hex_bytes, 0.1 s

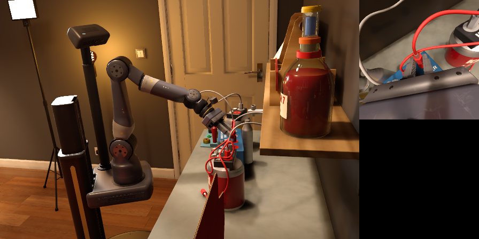R 175 522 1248, 68 60 -42, -54 1 -84, 20. Base. Camera 733, -3 34 94, 100 8 0

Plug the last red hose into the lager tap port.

7FE7FA80D800800800FF6800800800
